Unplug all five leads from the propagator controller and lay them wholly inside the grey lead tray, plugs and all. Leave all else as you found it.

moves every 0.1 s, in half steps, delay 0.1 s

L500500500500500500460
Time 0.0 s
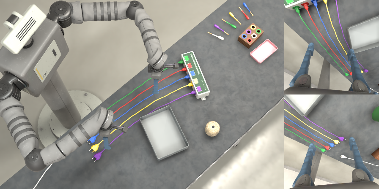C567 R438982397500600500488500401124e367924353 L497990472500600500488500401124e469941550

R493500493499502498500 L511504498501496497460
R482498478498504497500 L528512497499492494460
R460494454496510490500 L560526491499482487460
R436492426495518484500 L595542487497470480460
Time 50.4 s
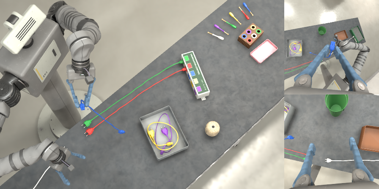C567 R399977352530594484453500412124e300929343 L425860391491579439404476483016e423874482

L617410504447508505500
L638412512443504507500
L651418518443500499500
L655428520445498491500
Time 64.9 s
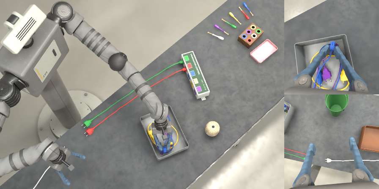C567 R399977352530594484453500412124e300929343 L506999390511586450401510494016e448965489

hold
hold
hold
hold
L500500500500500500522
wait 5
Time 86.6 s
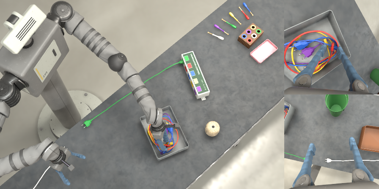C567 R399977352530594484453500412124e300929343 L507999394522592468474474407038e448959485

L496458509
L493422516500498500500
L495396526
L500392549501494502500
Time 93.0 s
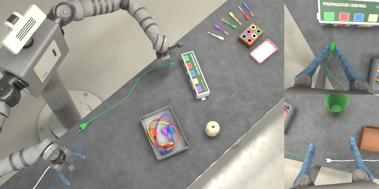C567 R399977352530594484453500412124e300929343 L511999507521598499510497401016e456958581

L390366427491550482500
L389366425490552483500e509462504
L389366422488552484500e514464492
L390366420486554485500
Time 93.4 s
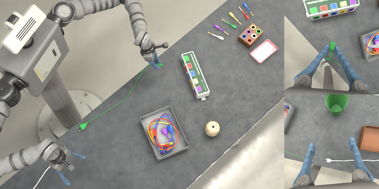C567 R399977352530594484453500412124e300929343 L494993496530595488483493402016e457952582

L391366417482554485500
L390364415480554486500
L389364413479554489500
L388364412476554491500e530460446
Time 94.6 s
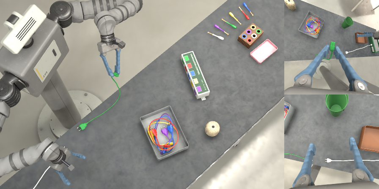C567 R399977352530594484453500412124e300929343 L442933454505572430418463456016e469941553

L391386426450548526500e501560394
L392384435449548529500e492566388
L396382444452546532500e485566383
L398382448454546535500e478560375
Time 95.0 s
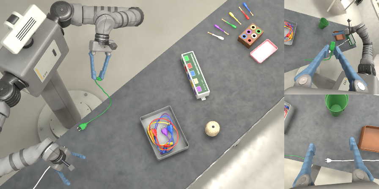C567 R399977352530594484453500412124e300929343 L425915442477551417417445489016e469949536

L401380446460544534500e473544367
L402380440463542532500e466526357
L404378432468538529500e460504351
L406378426472536524500e453486350
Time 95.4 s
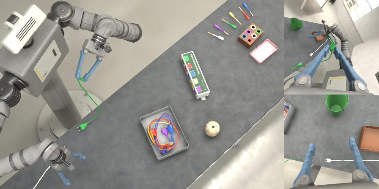C567 R399977352530594484453500412124e300929343 L409897433451527417429433521016e465953515

L413378427475532520500e450470357
L422380430477528516500e448460368
L435386436478524511500e447454387
L448392445478518506500e451450404
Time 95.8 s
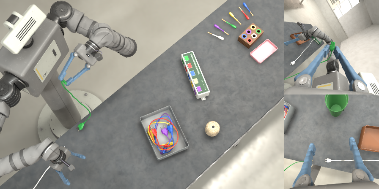C567 R399977352530594484453500412124e300929343 L396878422434511425442430541016e457947494

L466396455478512502500e459446425
L478402464478506499500e466446441
L493406474479500496500e475440459
L504408479481496495500e482436471
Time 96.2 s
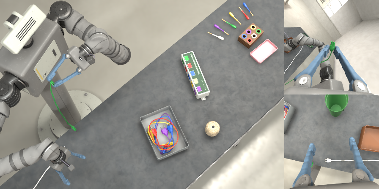C567 R399977352530594484453500412124e300929343 L390862415429502430445435553016e452938484

L517408485483490492500e491430485
L528410488485486491500
L545414493487480489500
L562422497488476488500
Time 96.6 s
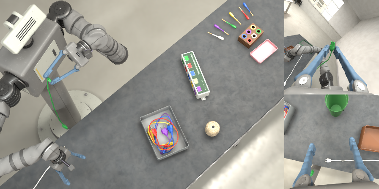C567 R399977352530594484453500412124e300929343 L394846413433499426439444556016e451926482

L587434501489472486500
L610446501489468486500
L636460504491464485500e525466545
L657470505491460485500
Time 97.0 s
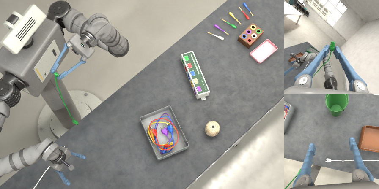C567 R399977352530594484453500412124e300929343 L406837413444499417428451549016e454917488

L675480506490458483500
L684488505489458481500
L688494505486456478500e524504539
L688498505487456475500e519508531
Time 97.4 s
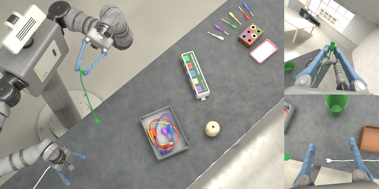C567 R399977352530594484453500412124e300929343 L433834413463499407415461535016e458916496

L686504501485458472500
L681510502487460471500
L673520500490462469500
L663528502494464471500
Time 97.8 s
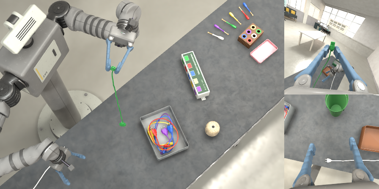C567 R399977352530594484453500412124e300929343 L462834414483496402404477518016e461917499

L649540503499468472500
L633550503502472473500
L615560507506476475500e510528513
L597564513508480479500
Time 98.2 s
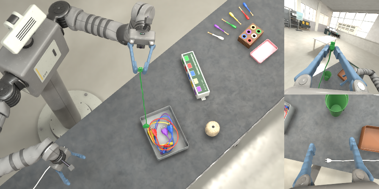C567 R399977352530594484453500412124e300929343 L485840415499496400400492502016e462920503

L575566520508484483500
L555566529509486485500
L535566535509490488500
L522564536509492492500
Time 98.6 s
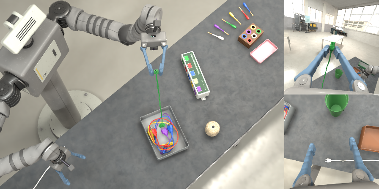C567 R399977352530594484453500412124e300929343 L497851418508500400400502492016e464927506

L516564518509496495500
L518566496510496496500
L527566460510498496500
L537566430508496498500
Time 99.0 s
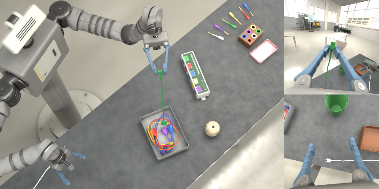C567 R399977352530594484453500412124e300929343 L500861421511505401401506489016e465934508

L544566403509496499500
L548568386507494500500
L546568387505492501500
L541570395505490501500
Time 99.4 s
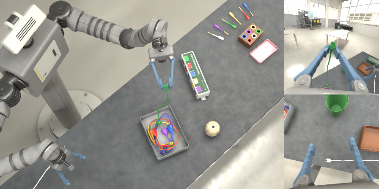C567 R399977352530594484453500412124e300929343 L507871406512509401401507488016e462934501

L533570412505488501500e475514452
L526570428505488501500
L518564445504490502500
L514558458504492502500
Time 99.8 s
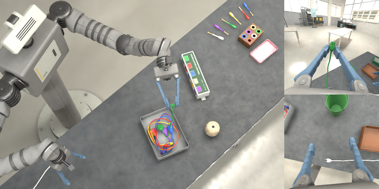C567 R399977352530594484453500412124e300929343 L512882392517512402402506483016e459936494

L509544469501494502500
L507534477501494502500
L503522486
hold
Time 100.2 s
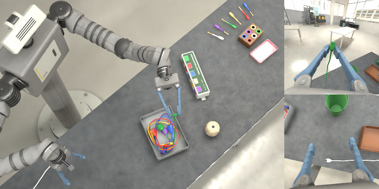C567 R399977352530594484453500412124e300929343 L514889387521514403402505480016e458939492

L501504497
hold
hold
hold
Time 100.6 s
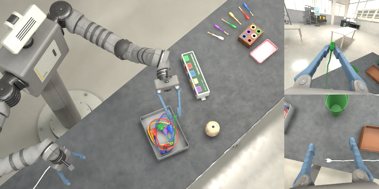C567 R399977352530594484453500412124e300929343 L514890387521514403402505479016e457939492

hold
L501506502501496502500
L504512502500488504500
L508524502501476509500
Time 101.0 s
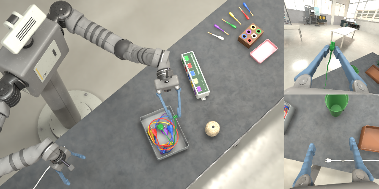C567 R399977352530594484453500412124e300929343 L514891387522514404403505478016e457940492

L511536503498464513500
L515550502496452516500
L520564509494442518500
L522576521499440514500
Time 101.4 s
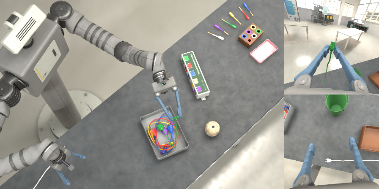C567 R399977352530594484453500412124e300929343 L516897387539516409408498460016e455949491

L527586540505440509500
L531600563518446498500
L534612582530454488500
L532622602545464482500
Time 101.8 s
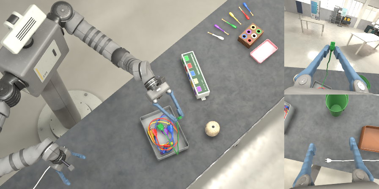C567 R399977352530594484453500412124e300929343 L520910393564520426425497434016e451961491

L526628615559472481500
L506626621567478483500
L481620619572482487500
L450610615574484490500
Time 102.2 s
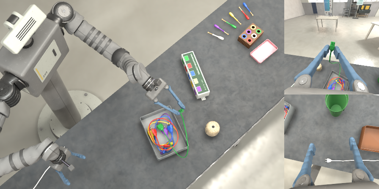C567 R399977352530594484453500412124e300929343 L523930411577532445437525426016e450972499

L426600609574484495500
L412586598571484497500
L409572586563484499500
L422556568551486499500
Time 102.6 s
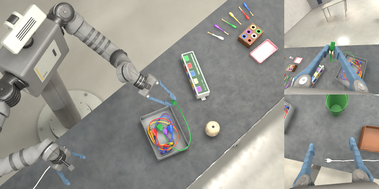C567 R399977352530594484453500412124e300929343 L512945427582545466444553436016e444982499

L438542552540488501500
L460526534528490499500
L476516519517494501500
hold
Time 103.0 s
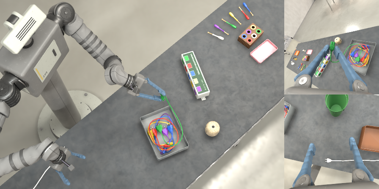C567 R399977352530594484453500412124e300929343 L503951435584550481448566445016e437987495

L495504503
hold
hold
hold
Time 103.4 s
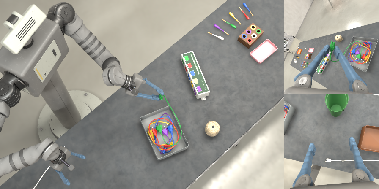C567 R399977352530594484453500412124e300929343 L502952436584551483449567446016e436987494

Le516494511
Le536484528
Le555472544
Le565462552
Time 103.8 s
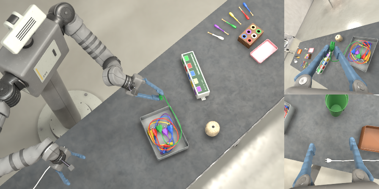C567 R399977352530594484453500412124e300929343 L501952436584551483449567446016e440985497

Le566456554
Le566448554
Le566442554
Le565434556
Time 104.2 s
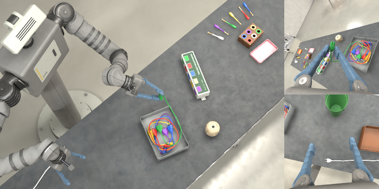C567 R399977352530594484453500412124e300929343 L501952436585550483449567446016e451978506

L500500500e564426555
Le562416556
Le559406555
Le555396555
